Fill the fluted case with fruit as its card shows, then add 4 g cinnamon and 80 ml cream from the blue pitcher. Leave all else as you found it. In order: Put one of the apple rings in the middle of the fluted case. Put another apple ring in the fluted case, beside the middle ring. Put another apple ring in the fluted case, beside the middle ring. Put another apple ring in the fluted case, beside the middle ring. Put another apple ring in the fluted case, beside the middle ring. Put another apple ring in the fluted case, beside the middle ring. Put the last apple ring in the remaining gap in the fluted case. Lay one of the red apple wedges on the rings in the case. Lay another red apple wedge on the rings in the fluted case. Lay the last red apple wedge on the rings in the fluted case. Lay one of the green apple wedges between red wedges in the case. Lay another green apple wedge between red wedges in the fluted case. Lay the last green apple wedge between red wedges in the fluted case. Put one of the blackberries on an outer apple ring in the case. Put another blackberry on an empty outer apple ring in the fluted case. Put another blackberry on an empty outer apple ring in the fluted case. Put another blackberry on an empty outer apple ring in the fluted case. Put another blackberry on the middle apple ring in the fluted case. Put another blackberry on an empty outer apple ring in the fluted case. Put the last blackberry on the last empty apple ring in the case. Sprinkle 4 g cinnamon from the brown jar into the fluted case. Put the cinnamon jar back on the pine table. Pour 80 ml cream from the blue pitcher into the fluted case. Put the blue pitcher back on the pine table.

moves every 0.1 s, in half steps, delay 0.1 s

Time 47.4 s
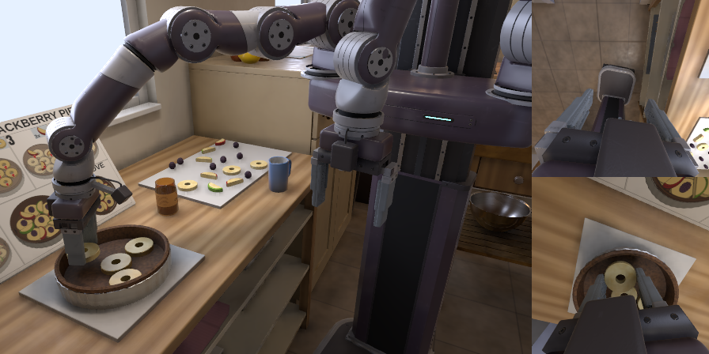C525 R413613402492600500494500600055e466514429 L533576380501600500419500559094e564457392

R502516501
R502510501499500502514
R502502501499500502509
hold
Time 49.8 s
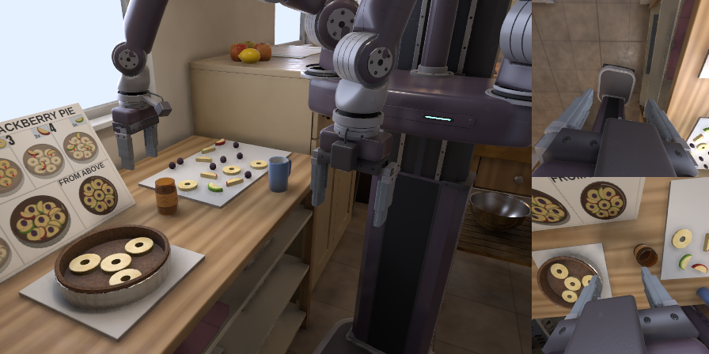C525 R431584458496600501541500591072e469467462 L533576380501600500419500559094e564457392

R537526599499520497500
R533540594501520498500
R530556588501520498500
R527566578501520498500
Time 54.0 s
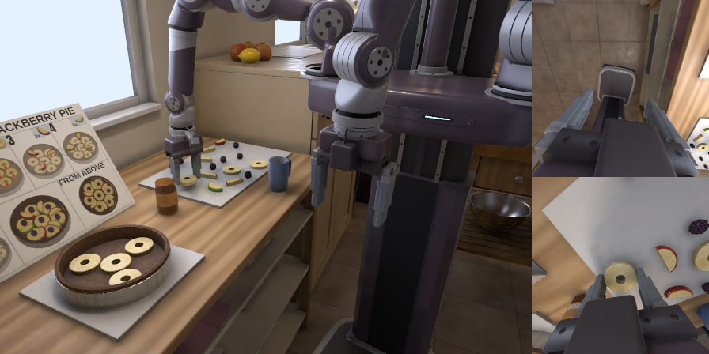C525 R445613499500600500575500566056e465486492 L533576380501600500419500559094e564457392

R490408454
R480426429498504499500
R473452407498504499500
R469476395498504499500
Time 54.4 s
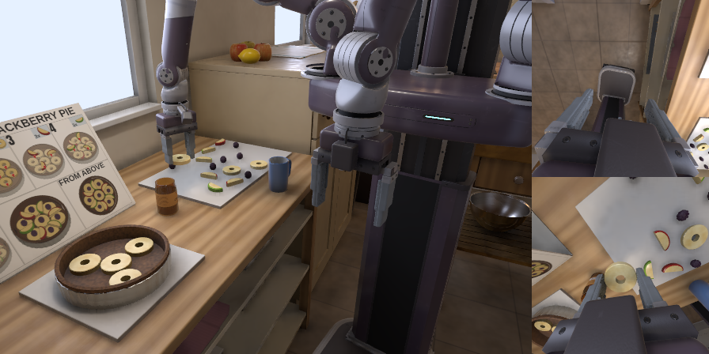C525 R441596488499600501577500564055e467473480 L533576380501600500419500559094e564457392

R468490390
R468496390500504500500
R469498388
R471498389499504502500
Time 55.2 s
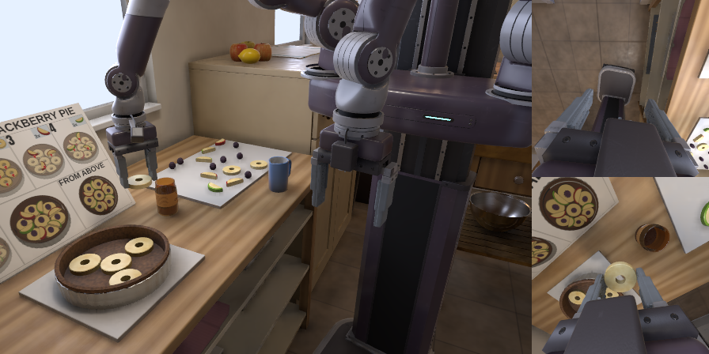C525 R427595442501600501580499560055e464481449 L533576380501600500419500559094e564457392

R473534400499504502500
R477540415499504502500
R481542432498504503500
R487536451498504503500
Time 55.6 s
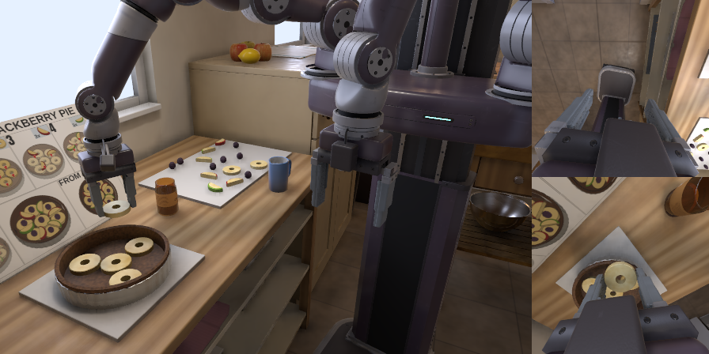C525 R421603423501600502582499557055e464494438 L533576380501600500419500559094e564457392

R493526467
R498516482
R501508491
hold
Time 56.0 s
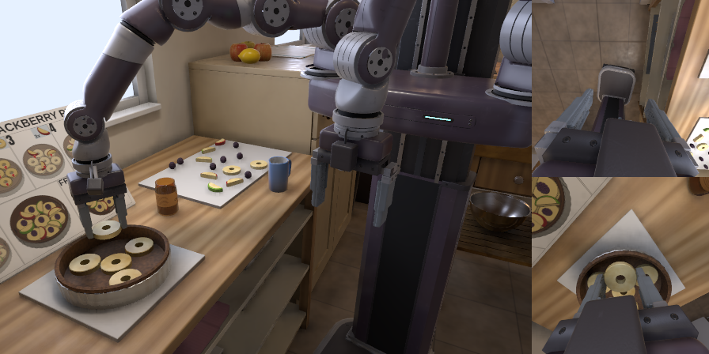C525 R419609416500600501583500556055e464501435 L533576380501600500419500559094e564457392

hold
hold
R501514496
R500530493
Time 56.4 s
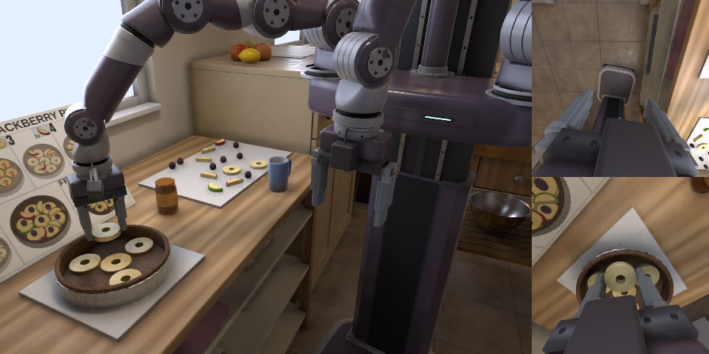C525 R419609416500600501583500556055e464501435 L533576380501600500419500559094e564457392

R501532496
R501524498
R502516501
R502508501499502502514
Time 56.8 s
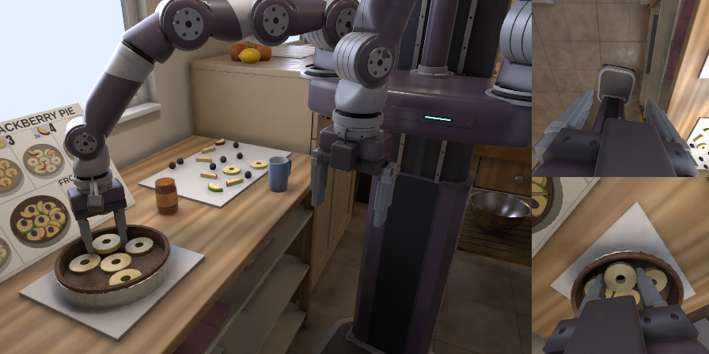C525 R419616415500600501583500556055e464508435 L533576380501600500419500559094e564457392

R503502502500502500509
R504500501500500500500
hold
R503494499
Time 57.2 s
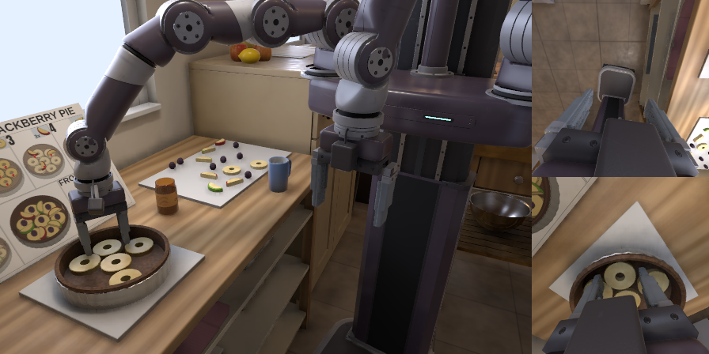C525 R419617415500600501583500556064e464509435 L533576380501600500419500559094e564457392

R503478502
R507458507
R522444522500498500500
R540442541500494500500
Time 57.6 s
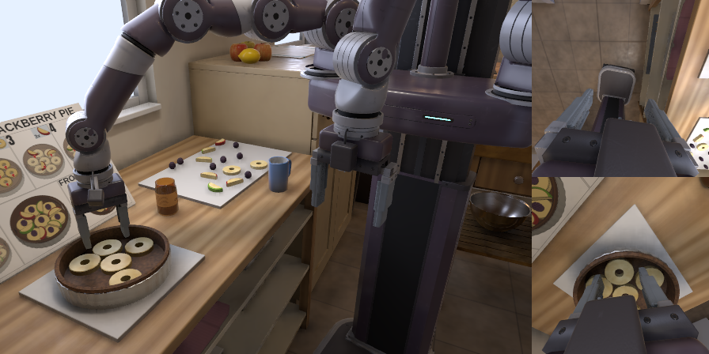C525 R420610417499600500583500556064e464500436 L533576380501600500419500559094e564457392

R557460562501492498500
R570484576499490497508
R574496581499490497500
R574498581501490498500
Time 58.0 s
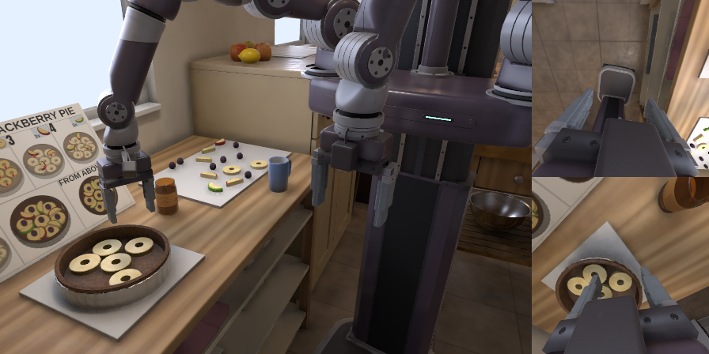C525 R433605432499600500579501562072e465485443 L533576380501600500419500559094e564457392

R575500582501490498500
R577500583501490498500
R576500585501490498500
R570500586501490498500
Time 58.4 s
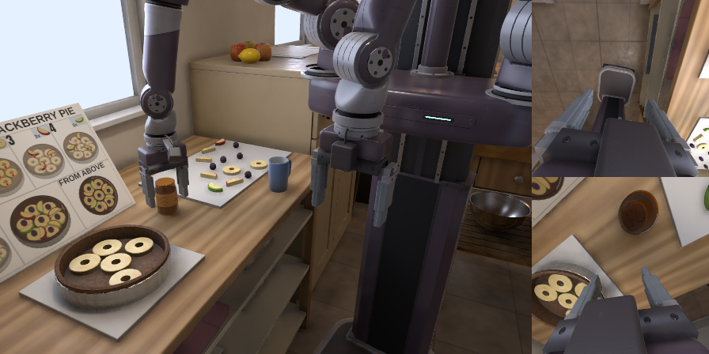C525 R449605449499600500574501567072e465479453 L533576380501600500419500559094e564457392

R562498590501490498500
R552498595501490498500
R540498602503490499500
R529498608503490499500
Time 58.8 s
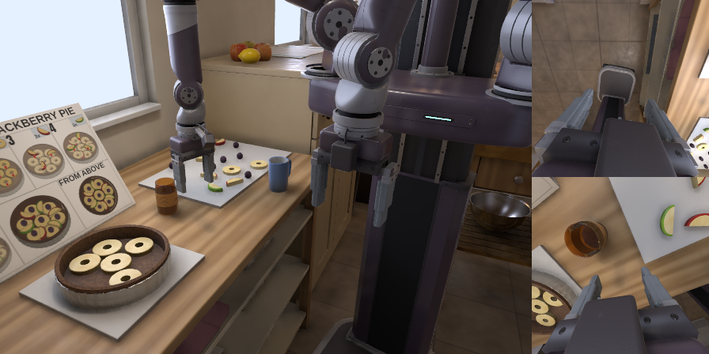C525 R460605469499600499569501573072e467478469 L533576380501600500419500559094e564457392

R525496610503490499500
R523496609503490499500
R520496610503488499500
R520498610503490499500
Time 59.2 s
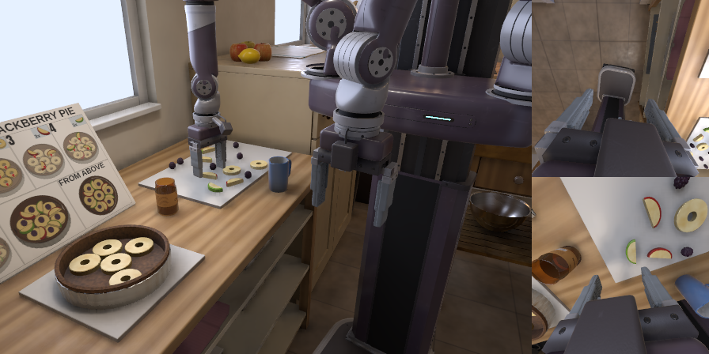C525 R465605491499600500563501578072e473478489 L533576380501600500419500559094e564457392

R524498612503490499500
R522500611503490499500
R524512605503490499500
R526526594501490498500
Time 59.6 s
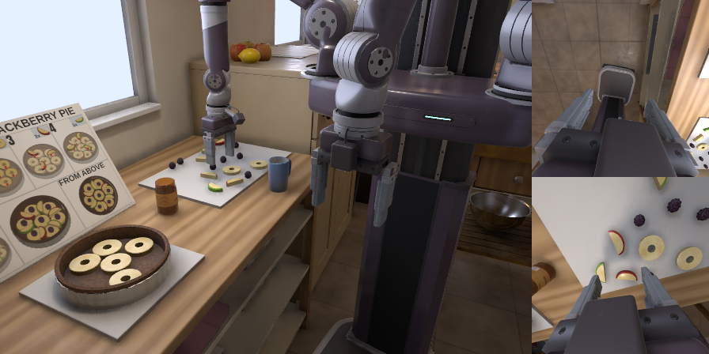C525 R469605511499600500557501582072e477478504 L533576380501600500419500559094e564457392

R525536577501490498500
R520536559503490499500
R513528542503492499500
R508518527503494499500
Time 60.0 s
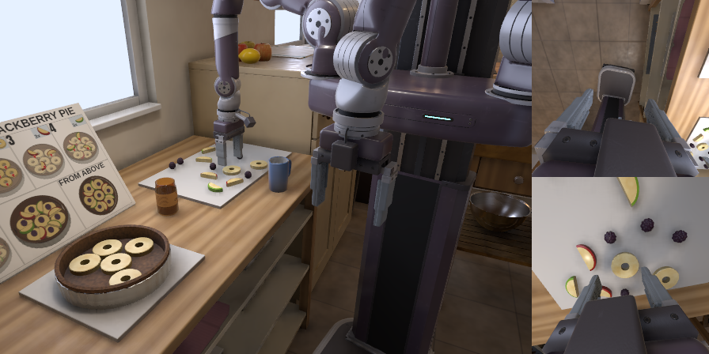C525 R475614526500600500551500586072e482487519 L533575381500600500419500559094e564457392

R503510514
R500502507
hold
hold
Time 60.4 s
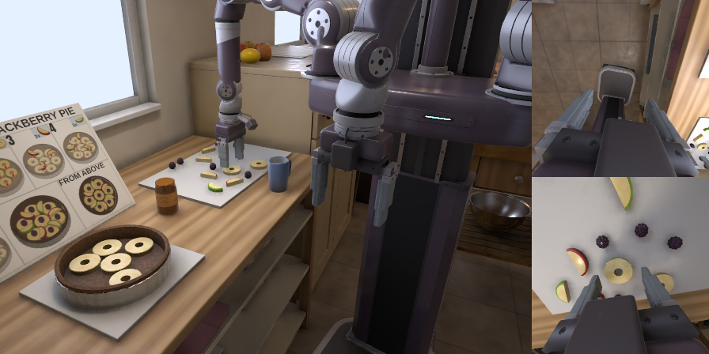C525 R475615528500600501550500587072e483489520 L533576381501600500419500559094e564457392

hold
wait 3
R502500497
hold
hold
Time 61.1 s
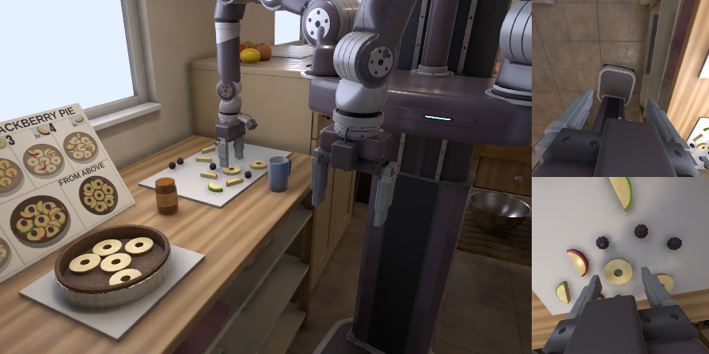C525 R475615528500600501550499587072e483489520 L533576381501600500419500559094e564457392

R502498497
hold
hold
R502510497
R502524494
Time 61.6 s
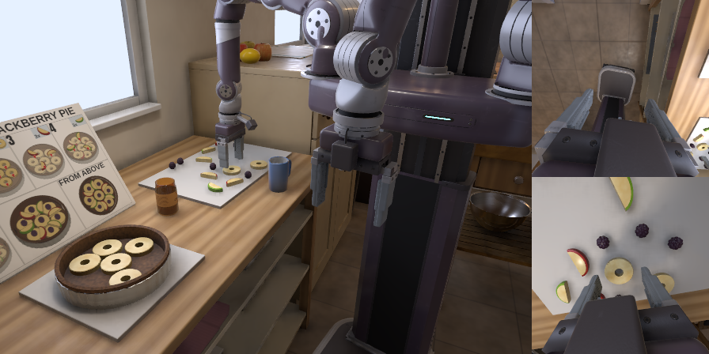C525 R475615527500600501550499587072e482489520 L533576381501600500419500559094e564457392

R502528494
R502522497
R501516498500498500500
R503510499
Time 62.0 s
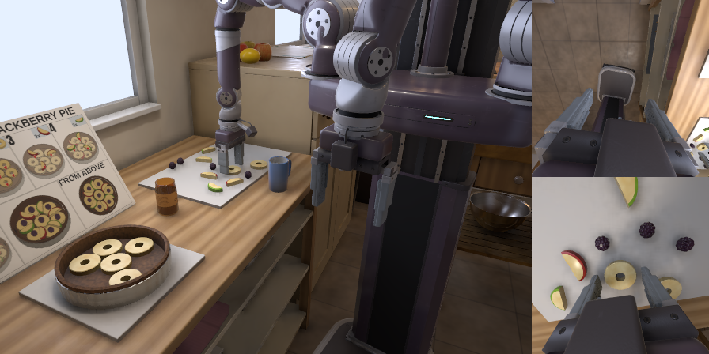C525 R475621527500600501550499587072e482495520 L533576381501600500419500559094e564457392

hold
hold
R501498498
R501498498500500500480
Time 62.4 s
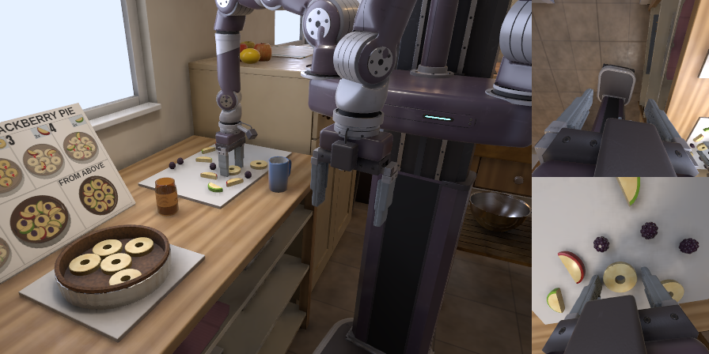C525 R475622527500600501549500587072e482496520 L533576381501600500419500559094e564457392

hold
hold
R503500499500500500494
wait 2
R502496497
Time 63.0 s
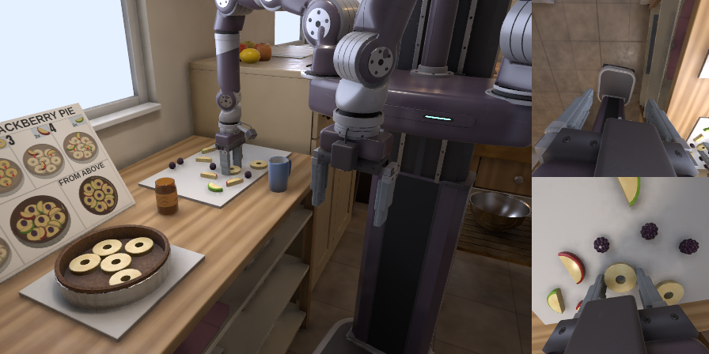C525 R475622527500600501549500587055e482496520 L533576380501600500419500559094e564457392

R502478497
R500458493
R497436479500498500500
R493426459500494500500
